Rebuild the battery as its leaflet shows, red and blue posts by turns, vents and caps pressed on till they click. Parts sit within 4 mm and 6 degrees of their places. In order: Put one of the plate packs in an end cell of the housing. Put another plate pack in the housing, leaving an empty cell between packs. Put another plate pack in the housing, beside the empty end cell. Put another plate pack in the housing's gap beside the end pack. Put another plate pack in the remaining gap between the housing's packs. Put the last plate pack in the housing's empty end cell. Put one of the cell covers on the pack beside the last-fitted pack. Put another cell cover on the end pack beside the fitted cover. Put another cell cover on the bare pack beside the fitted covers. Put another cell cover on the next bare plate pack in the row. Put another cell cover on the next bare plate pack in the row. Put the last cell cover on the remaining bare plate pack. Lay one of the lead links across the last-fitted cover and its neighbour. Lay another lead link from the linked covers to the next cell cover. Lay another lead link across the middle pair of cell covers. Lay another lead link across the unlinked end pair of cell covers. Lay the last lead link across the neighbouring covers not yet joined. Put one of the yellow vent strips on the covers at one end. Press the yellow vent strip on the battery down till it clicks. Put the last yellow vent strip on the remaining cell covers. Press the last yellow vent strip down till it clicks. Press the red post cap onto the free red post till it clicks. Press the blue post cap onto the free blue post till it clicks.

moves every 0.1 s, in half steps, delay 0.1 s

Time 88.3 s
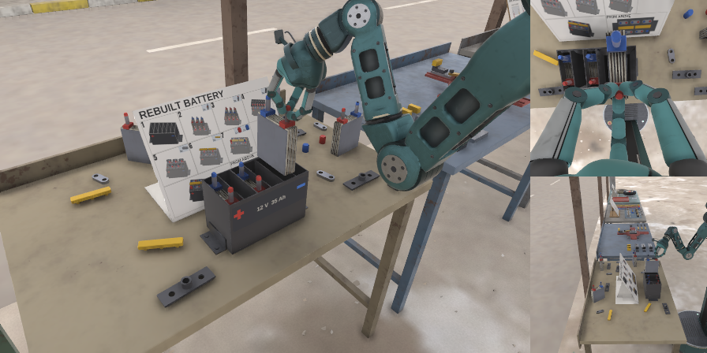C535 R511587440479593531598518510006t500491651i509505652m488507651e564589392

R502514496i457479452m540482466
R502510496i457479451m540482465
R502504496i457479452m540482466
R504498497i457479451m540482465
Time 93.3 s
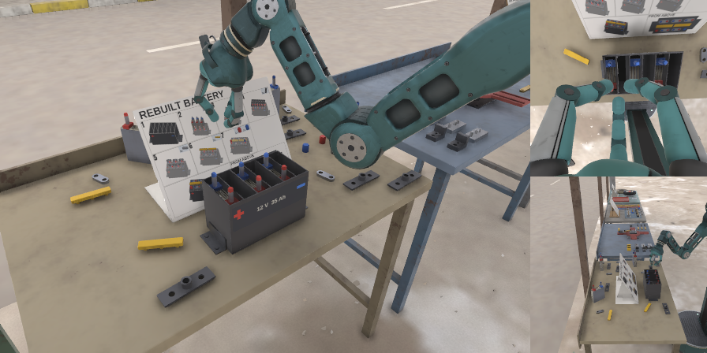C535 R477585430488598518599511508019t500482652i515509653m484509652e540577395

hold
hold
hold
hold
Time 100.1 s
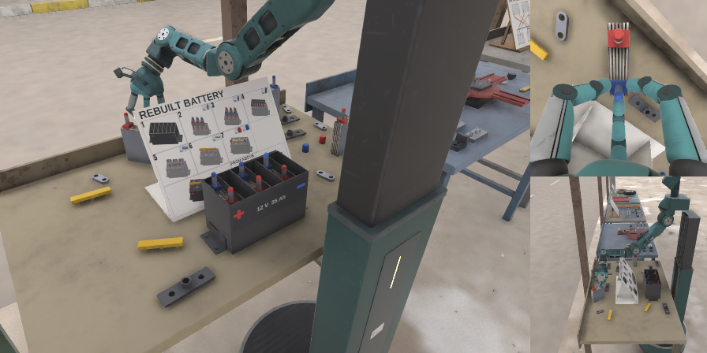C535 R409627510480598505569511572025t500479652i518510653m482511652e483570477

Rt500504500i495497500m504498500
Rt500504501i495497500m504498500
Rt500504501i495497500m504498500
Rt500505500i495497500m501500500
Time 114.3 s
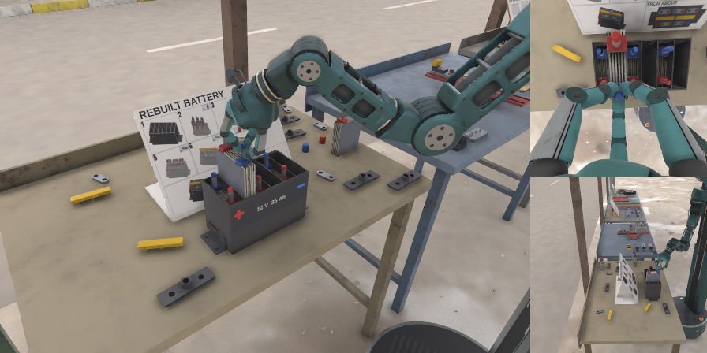C535 R488602422479593530598518511005t500491652i508505653m488507652e577580408

R504562499i456480450m541482465
R504560499503500503500i456480450m541482466
R504550499t499527481i456480450m541482465
R504536499t499527481i455480449m541482465
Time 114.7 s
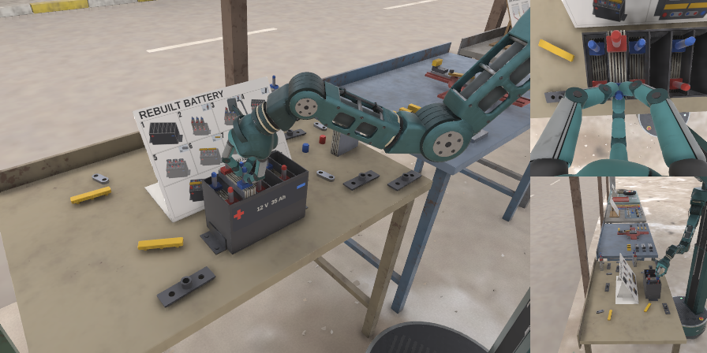C535 R488617422480593530598518511005t500491652i508505653m488507652e582583408

R504522499i455480449m541482465
R504510499t499527481i455480450m541482466
R503500497t499527481i456480450m541482466
Rt499527481i455480449m541482466
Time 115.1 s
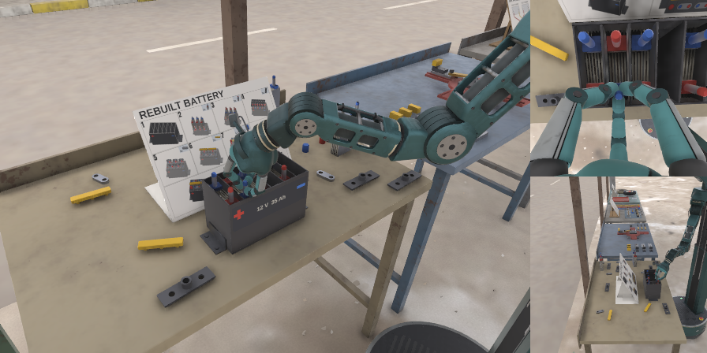C535 R488625422479593530598518511005t500490652i508505653m488507652e583584408

Rt499527481i455480449m541482466
Rt499527481i455480449m541482466
R503500500500500500500t499523485i461481460m534483474
Rt500509496i482493489m515494493
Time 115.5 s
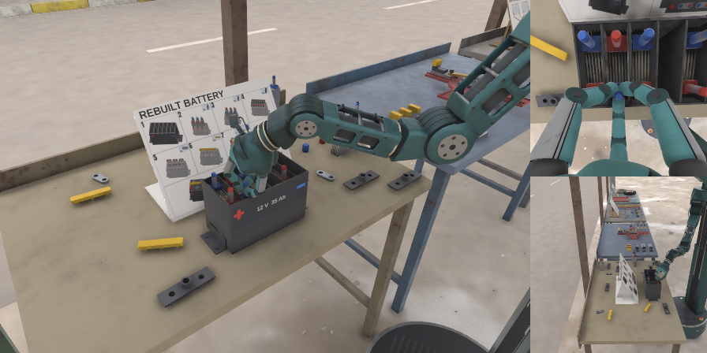C535 R488625422479593530598519511005t500490652i508505653m488507652e583584408

Rt500499500i501500500m500500501
Rt500499500m499501500
R503500500t500498499i501501499m498501499
Rt500499499i501500499m498501499
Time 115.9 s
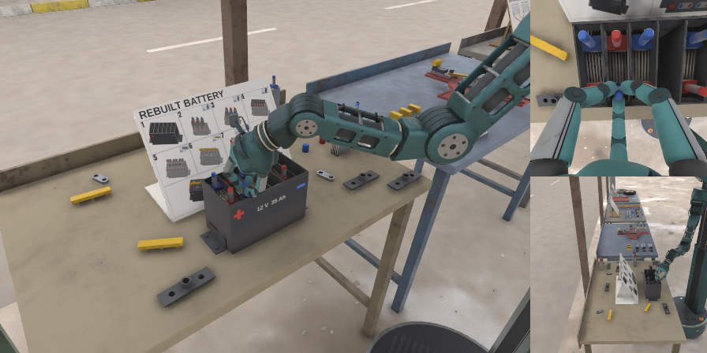C535 R488625422479593530598519511010t500488653i511506654m486508652e583584408

Rt500496499i504502499m496502500
Rt500495500i506504499m496502500
Ri505503500m496503501
Rm495503501
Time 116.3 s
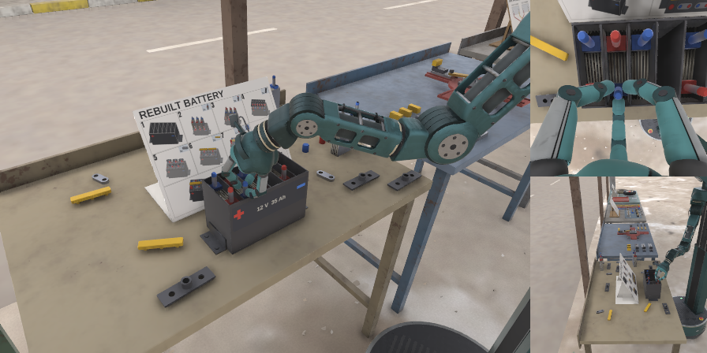C535 R489625422479593530598519511018t500483652i514508652m484509651e583584408

R500500500m495503502
R500490500
R500476500m495503502
R501454501
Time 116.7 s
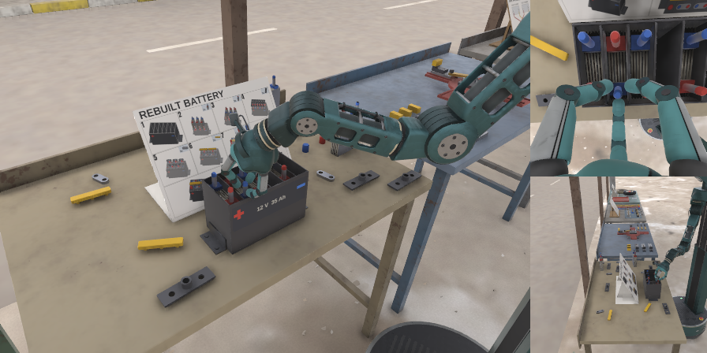C535 R489623422479593530598518511023t500482652i516509652m480511653e583584408

R505438509499498499500m502499500
R526448536497492494500m504497500
R547468568493488490500m505497500
R558486585493486487500
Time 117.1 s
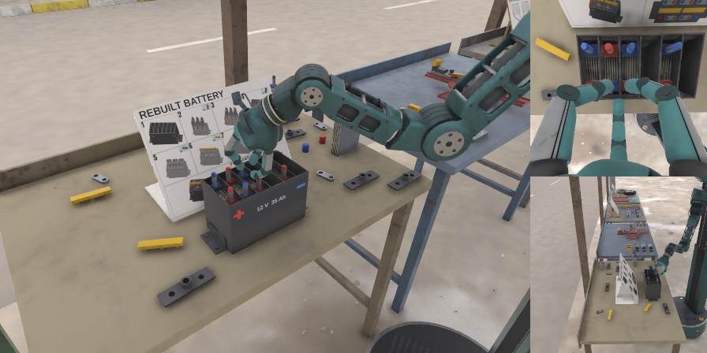C535 R492613427480594528598516514022t500482652i516509652m482511653e582584410

R561492588493486487500
R561498588492486486500
R559500587493486487500
R559500587495486488500
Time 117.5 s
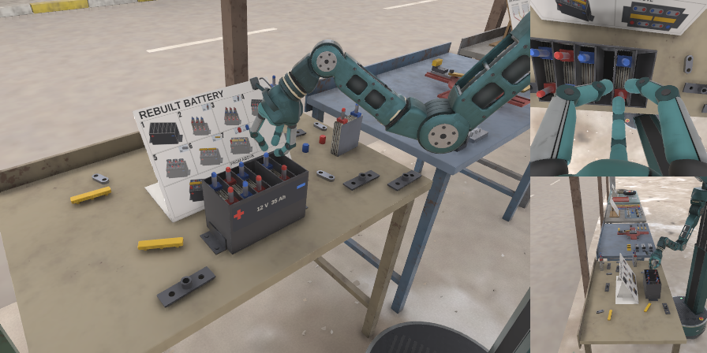C535 R506611446487597521597508524020t500482652i516509652m484509653e587585420

R561500586496486487500
R561500586495486486500
R559502587495486486500
R559504587496486487500
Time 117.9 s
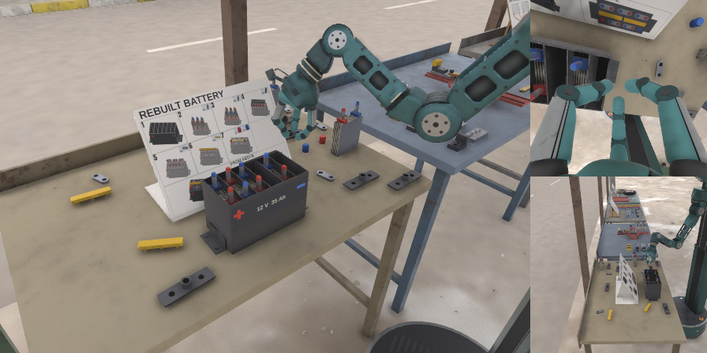C535 R519611464493598516594501534020t500482652i516509652m484509653e590585430

R559502587498486489500
R561502586498486489500
R561502586498486489500
R561502586498486489500
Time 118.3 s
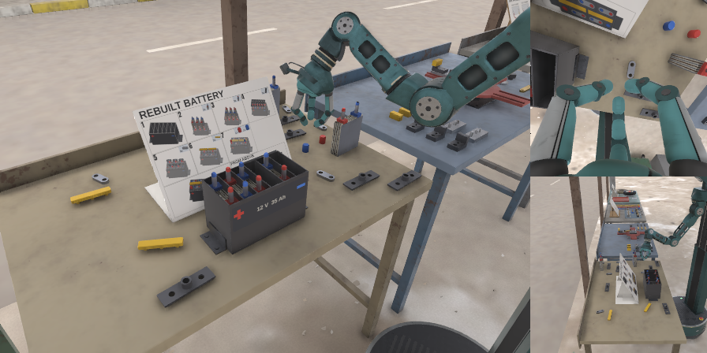C535 R532612483500599514589494544020t500482652i516509652m484509653e592582441

R559502587499486487500
R558502585499486487500
R559502584499486487500
R561502586500486489500
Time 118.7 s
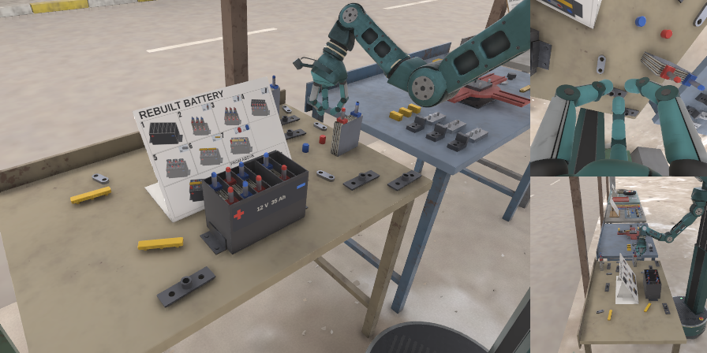C535 R545613501507599512583487554020t500482652i516509652m484509653e594576453

R559502584500486489500
R555502580499488490500
R550502571500490492500
R539502557502490493500
